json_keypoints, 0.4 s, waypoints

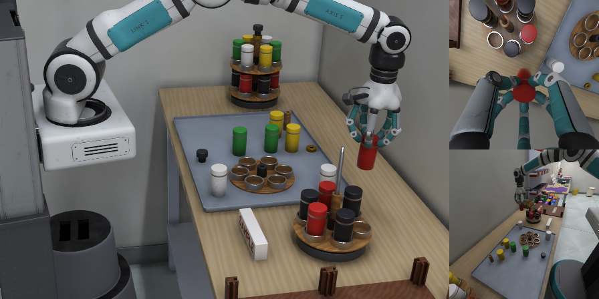R 699 -223 227, -3 4 -100, 68 73 1, 35, tips 0 -25 146, 24 -8 146, 15 21 145, -15 21 146, -24 -8 145. Base. Camera -131 -1327 873, 34 82 -46, 93 -37 3
{"arm": {"points": [701.8, -227.9, 346.4, 679.7, -243.6, 226.3, 717.6, -203.3, 226.8], "thumb": [0.0, -25.2, 145.8], "index": [24.1, -7.8, 145.5], "middle": [15.0, 21.0, 145.0], "ring": [-15.3, 20.9, 145.7], "little": [-24.3, -7.9, 145.1]}, "base": [0.0, 0.0, 0.000]}

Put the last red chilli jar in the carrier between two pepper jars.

{"arm": {"points": [672.1, -308.4, 357.7, 657.4, -321.7, 237.7, 676.2, -286.0, 238.2], "thumb": [0.0, -12.1, 139.4], "index": [5.5, -1.6, 135.2], "middle": [5.2, 7.1, 136.3], "ring": [-3.2, 5.0, 135.5], "little": [-7.2, -2.6, 135.9]}, "base": [-0.1, 0.1, 0.000]}
